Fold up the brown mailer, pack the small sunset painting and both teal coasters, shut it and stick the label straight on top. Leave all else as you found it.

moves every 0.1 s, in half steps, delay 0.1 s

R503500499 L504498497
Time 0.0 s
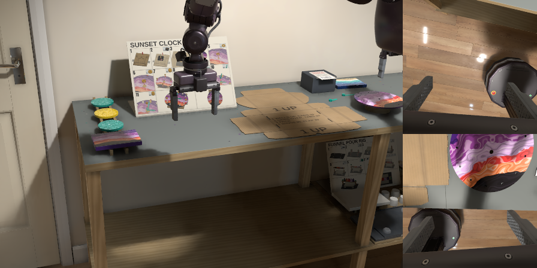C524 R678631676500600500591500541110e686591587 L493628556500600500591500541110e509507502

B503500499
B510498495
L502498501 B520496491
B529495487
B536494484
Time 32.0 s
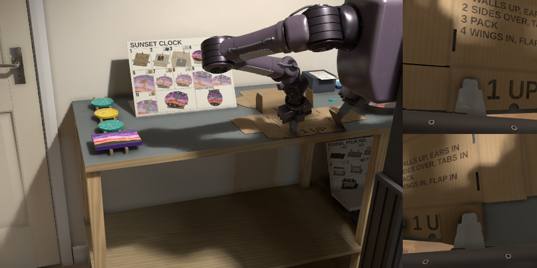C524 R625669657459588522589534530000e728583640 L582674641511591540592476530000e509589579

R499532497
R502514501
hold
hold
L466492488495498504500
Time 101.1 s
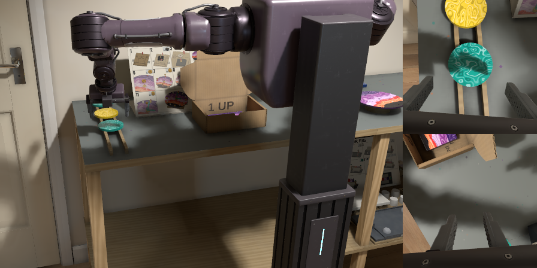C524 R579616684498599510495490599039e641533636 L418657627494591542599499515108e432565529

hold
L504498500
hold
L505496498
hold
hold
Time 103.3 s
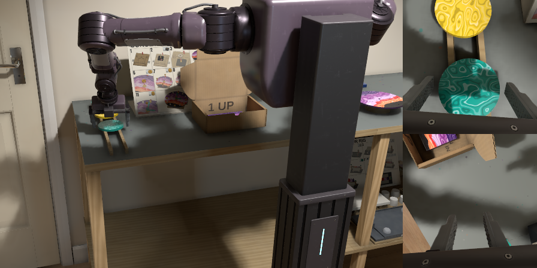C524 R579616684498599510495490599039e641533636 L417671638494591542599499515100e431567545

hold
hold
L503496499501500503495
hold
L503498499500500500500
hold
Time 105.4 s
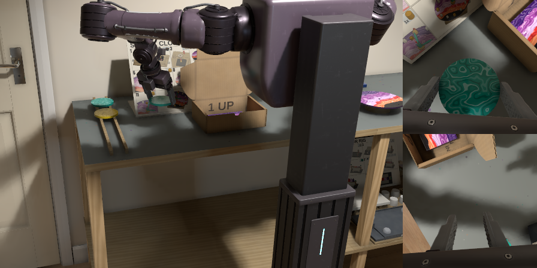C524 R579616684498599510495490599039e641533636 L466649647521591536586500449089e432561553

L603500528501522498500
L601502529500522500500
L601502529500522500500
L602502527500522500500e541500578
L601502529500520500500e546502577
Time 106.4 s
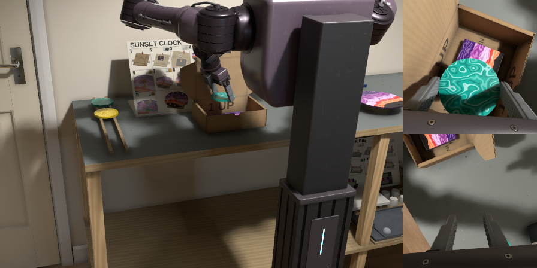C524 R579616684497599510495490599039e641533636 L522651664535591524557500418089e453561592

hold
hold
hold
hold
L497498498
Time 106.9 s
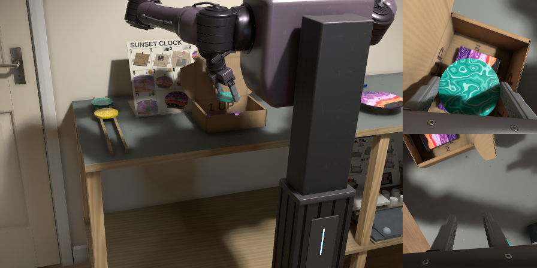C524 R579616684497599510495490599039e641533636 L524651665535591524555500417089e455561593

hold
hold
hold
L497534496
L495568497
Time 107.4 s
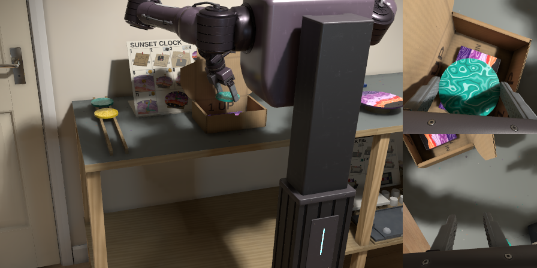C524 R579616684497599510495490599039e641533636 L523651665535591524555500417089e455561593

L497580496
L498572499e516538512
L499552497e516524512
L500528496500500500513
hold
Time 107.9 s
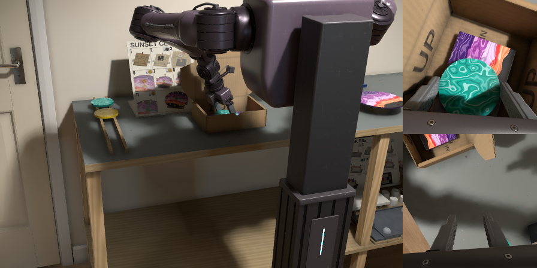C524 R579616685497599510495490599039e641533636 L523670665535591523555500417089e458571595

L497502496
L499502497
hold
hold
hold
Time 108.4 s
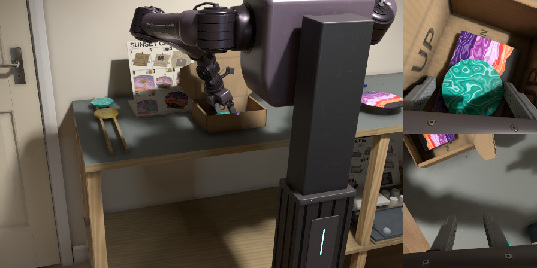C524 R579616684497599510495490599039e641533636 L523670665535591523555500417102e458571595

hold
L500456496
L496414495
L480400491502496501500
L462412481500488500503e464454466
L435442473500480500500e452466450
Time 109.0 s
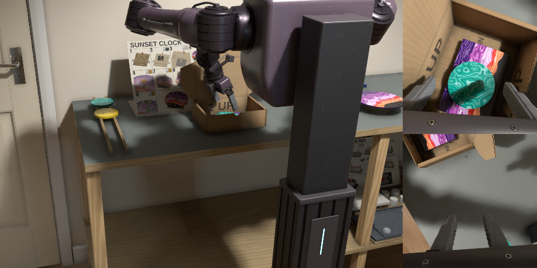C524 R579617685497599510495490599039e641533636 L521656664535591524556500417102e453564592

L413474463500476500504e450486438
L403492459500474500500
L400500458500472500505
L403498459500472500500
L403500459500472500500
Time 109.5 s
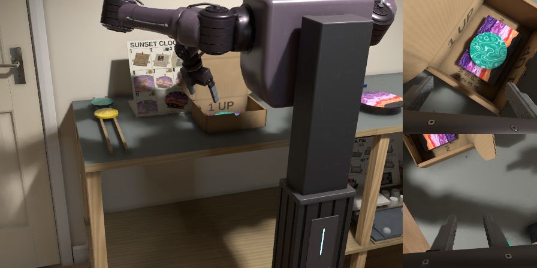C524 R579616684497599510495490599039e641533636 L498648654528591532574500433108e439560573

L402500466500470500500e475500431
L398502473500468500500e481498436
L399504484500468500500e488502452
L397508492498466499500
L395508498500464500500
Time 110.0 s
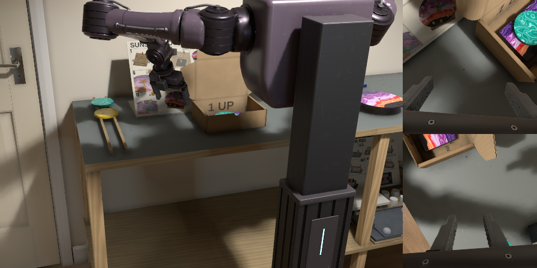C524 R579616684497599510495490599039e641533636 L470649646518590539590500457108e432561553

L395510498499464502500
L395510498499464502500
L394508500500464500500
L394508500502462501500e499502502
L395508498501464503500e500500509
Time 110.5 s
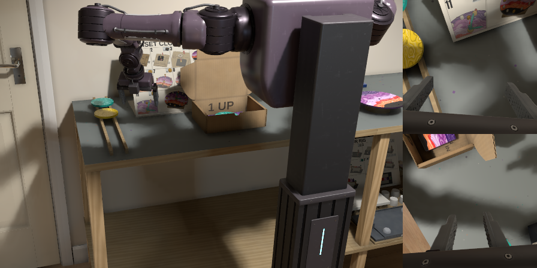C524 R579616684498599510495490599039e641533636 L440652646504591542600499491108e431563546

L397508499499464502500e504500514
L397508499500464500500e502504522
L397506499502464501500e502506524
L395506498502464501500e502508533
L397508499500464500500e508512543
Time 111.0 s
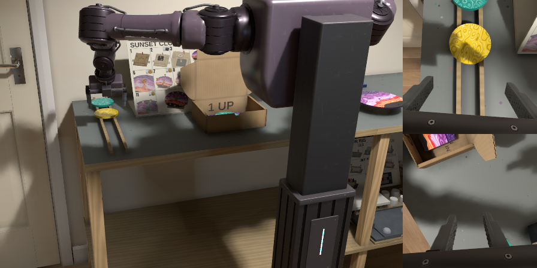C524 R579616684498599510495490599039e641533636 L410655646489591541597500526108e432563549

L405508497499466502500e509510549
L444502498499478502500
L483498497
hold
hold
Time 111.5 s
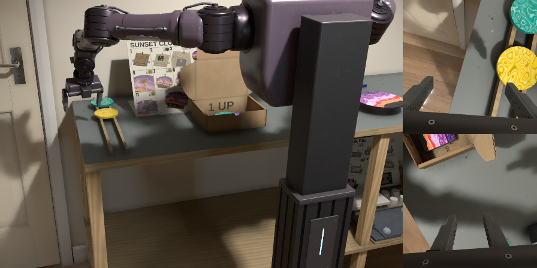C524 R579616684498599510495490599039e641533636 L390657646480591537588500548108e433565556

hold
hold
L504498500
L507498499
hold
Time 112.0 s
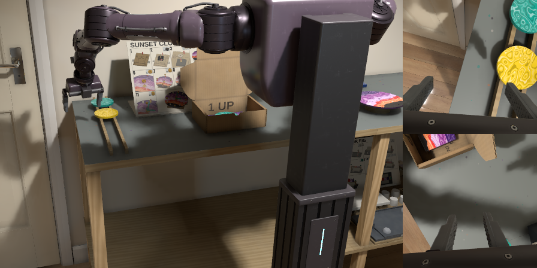C524 R579616684498599510495490599039e641533636 L391657646480591537588500548108e433565556

hold
hold
hold
B499503496
B498512485
B497525468
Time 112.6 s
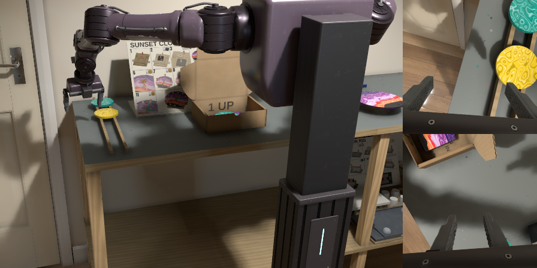C524 R579616684498599510496490599039e641533636 L391657646480591537588500548108e433565556

B496537453
R492496493500500500500 B494545444
B494549439
B494550438
B495546442
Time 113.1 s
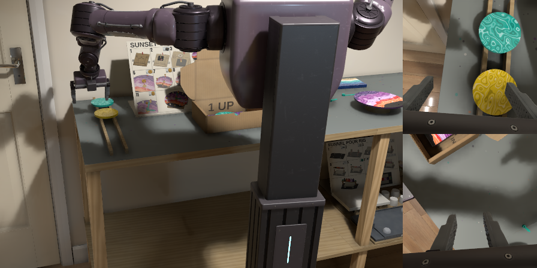C524 R586616671499599510513490599039e639533612 L394657668487591540595500531108e419565572

R506502501 B496538451
B497528464
B498515480
hold
hold
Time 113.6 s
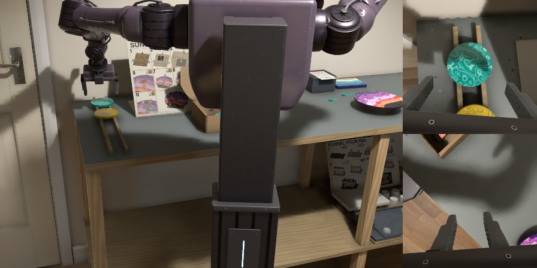C524 R589616659501599510530490595039e632533592 L400657687494591541599500515108e409565588

hold
hold
hold
hold
hold
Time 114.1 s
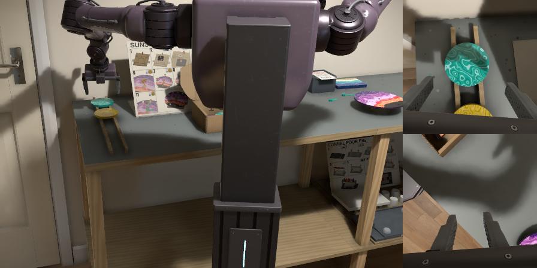C524 R591616659501599510529490595039e633533592 L401657687493591541599500515108e409565588

hold
hold
hold
L497520514
L492542530
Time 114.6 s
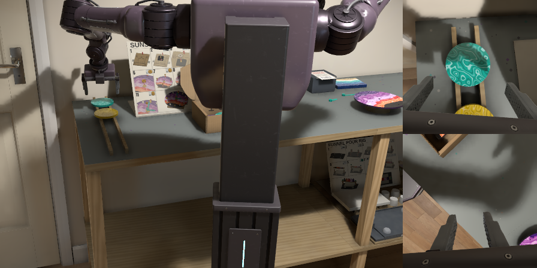C524 R590616659501599510529490595039e632533592 L401657687494591541599500515108e409565588

L494550536
L496544536
L499534527
L498520515
L500506504
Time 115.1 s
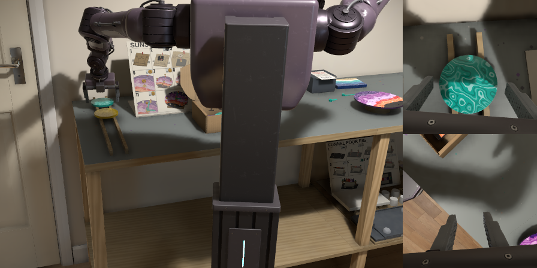C524 R590616659501599510529490595039e632533592 L398669697494591541599500515108e420574600

hold
L502498497
L502498497500500500478
R501500498
hold
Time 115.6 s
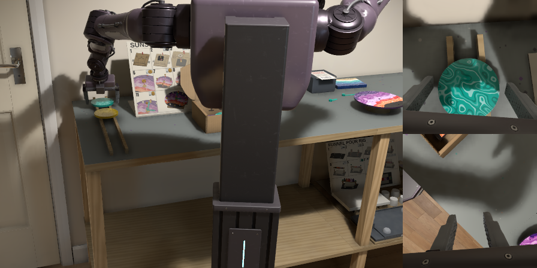C524 R590616659501599510529490595039e633533592 L398671698494591541599500515108e422575602

hold
hold
hold
L502496497500498500495
hold
hold
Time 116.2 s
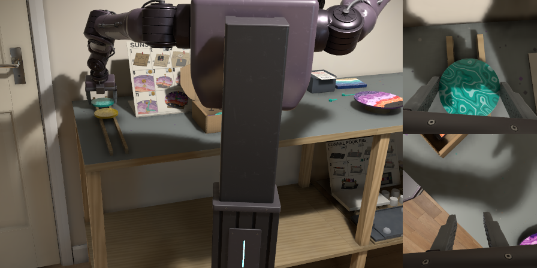C524 R590616659501599510529490595039e632533592 L398671698494591541599500515089e423575602

hold
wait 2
L501496494
hold
L503494495
hold
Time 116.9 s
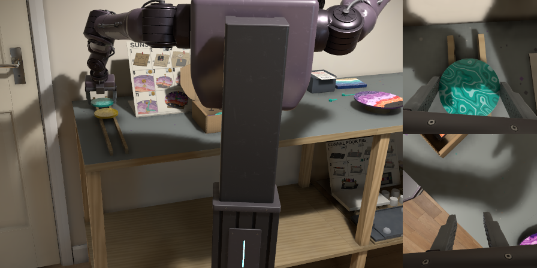C524 R590616659501599510529490595039e632533592 L398671697493591541599500516089e422575602

hold
L504454493502502501500
L510414487
L524416458500506500500e449446455
L543440432498514499500e446454437
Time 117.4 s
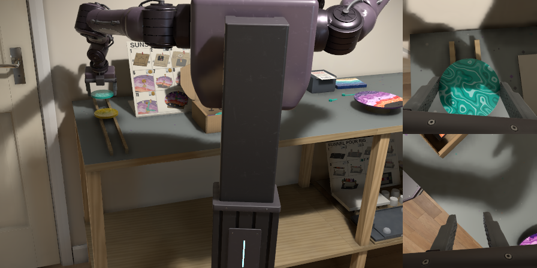C524 R590616659501599510529490595039e632533592 L399659696494590542599500514089e417570598

L552464417500516500500
L556480412500518500500
L559486412498518499500
L560486414500518500500
L561488415500518500500
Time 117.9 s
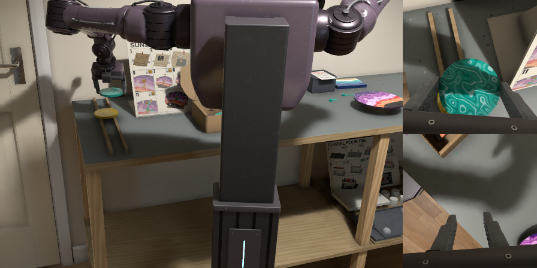C524 R590616659501599510529490595039e632533592 L414651673500591542600501499089e403562576

L565488417500520500500
L575488428500524500500
L586490441498526499500
L595494453498528499500
L599496462500530500500
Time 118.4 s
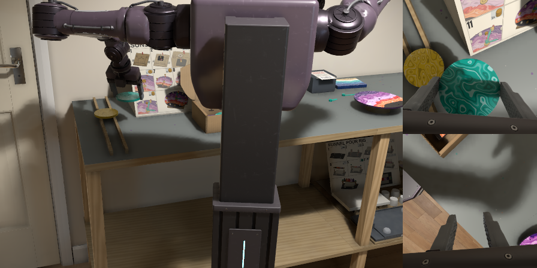C524 R590616659501599510529490595039e632533592 L435649653509591541597501477089e398563560

L604496467500532500500
L604494471499532497500
Re496498503 L605496481498530499500e514490553
L604496494500526500500e521488574
L602496511502524501500e531490584
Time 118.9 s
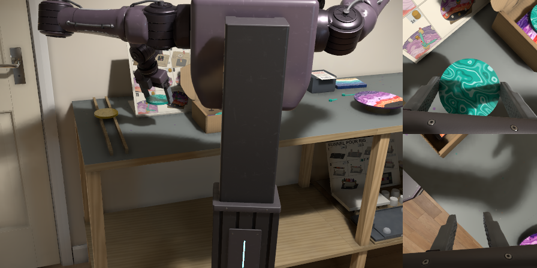C524 R590616659501599510529490595039e632533592 L463648647521591536586500450089e400563567

L601500520500522500500e540494592
L602500527500522500500e551492593
L601498529501522498500
L599496528501522498500
L598498525500520500500
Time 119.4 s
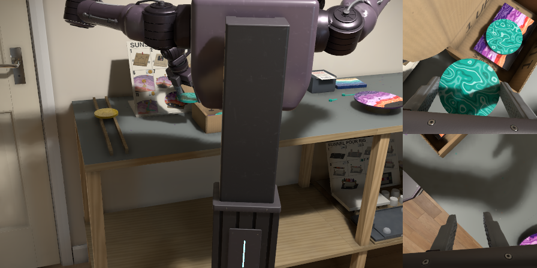C524 R590616659501599510529490595039e632533592 L491648654528591531573500432089e411561591

L599498528500520500500
L599500528500520500500e579500567
L598498530501520498500e581496559
L591498526501520498500
L554496514500512500500
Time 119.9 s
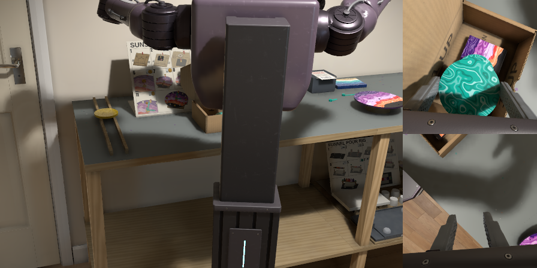C524 R590617659501599510529490595039e632533592 L518649663534591524559500419089e431561610

L515496502
hold
hold
hold
hold
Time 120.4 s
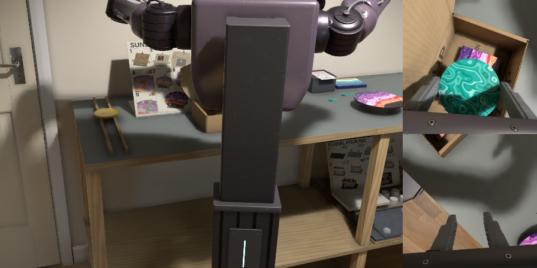C524 R590616659501599510529490595039e632533592 L523648664535591523556500417089e437561613

L500500500
L497502501
L496500500
hold
hold
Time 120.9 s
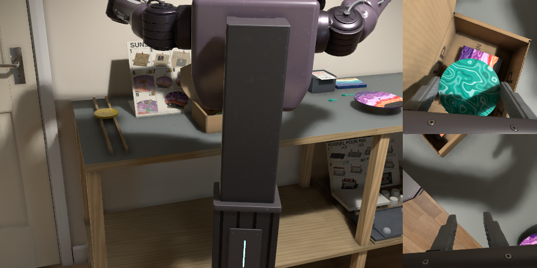C524 R590616659501599510529490595039e632533592 L523649665535591523556500417089e437561613

hold
L501532498502504501500
L503566499502506501500
L504580497
L501572498501500498500e519538506
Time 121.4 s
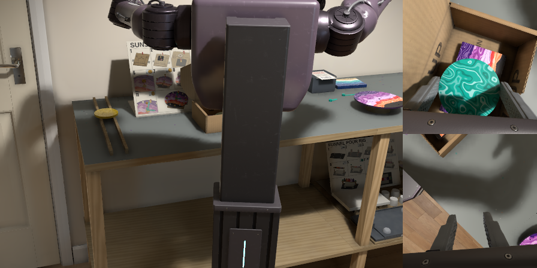C524 R590616659501599510529490595039e632533592 L523658665535591523554500416089e438565614

L497552496e514526503
L499528497501500498513e510514503
L499512497e508510502
hold
hold
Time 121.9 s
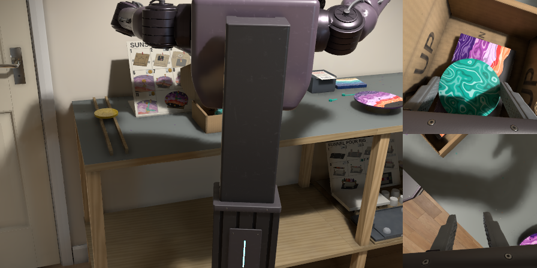C524 R590616659501599510529490595039e632533592 L523668665536591523554500416089e441571615

hold
hold
hold
hold
L499460493
L501418489
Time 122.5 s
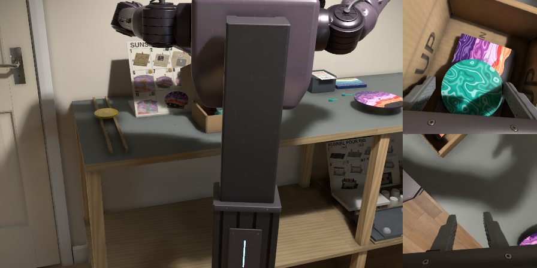C524 R590617659501599510529490595039e632532592 L523666664536591522554500416102e440570614

Re494500503 L500398491502500501500e488448498
Re494500503 L494402490501502503493e490446497
L479406493499504506500
L461412496497508510482
L442424497497510514500
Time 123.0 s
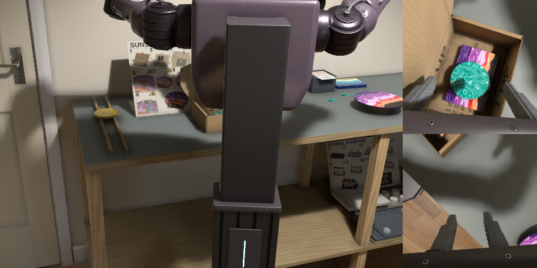C524 R590616659501599510529490595039e632532592 L520642663533592522552502415097e435558612

L428432498497512517484
L421438497496514519500e486450480
L421440497495516520489e489454482
L420438499497516521500e491462483
L420440499498516520489e496450479
